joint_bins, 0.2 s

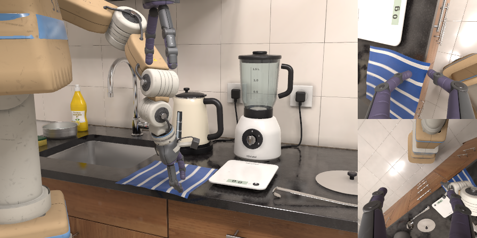R joints 125 5 -99 115 -69 28 113, 283 -71 1247, 0 0 -100, 0 100 0, 126, tips 0 -74 146, 0 74 147. L joints 70 0 -128 71 -56 -32 -135, 413 176 897, 37 21 -91, -46 -80 -38, 32, tips 0 29 145, 0 -19 144. Torso joints 718. Camera 69 -765 1280, 33 92 -20, 94 -34 -2

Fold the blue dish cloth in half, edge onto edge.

128 128 128 128 128 128 128 255 128 128 128 128 128 128 114 115 127 108 127 114 103 70 128 128 129 128 125 129 128
